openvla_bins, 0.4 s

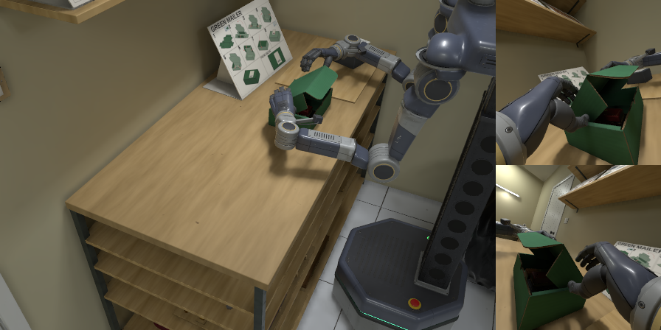R 244 -346 1725, -50 86 -10, -65 -44 -62, 44, tips 16 20 124, 21 82 125, 4 77 126, -12 74 122, -28 76 109. L 144 -210 1578, 19 -4 98, 23 97 -1, 41, tips 18 -22 124, 21 -80 125, 4 -78 125, -12 -78 122, -28 -80 109. Base. Camera 1762, 0 -77 -64

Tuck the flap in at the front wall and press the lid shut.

146 80 99 134 180 128 130 128 124 129 128 126 128 128 129 128 128 132 128 128 132 128 128 128 129 128 128 128 139 126 132 128 128 130 128 128 128 128 128 128 128 128 128 128 128 128 128
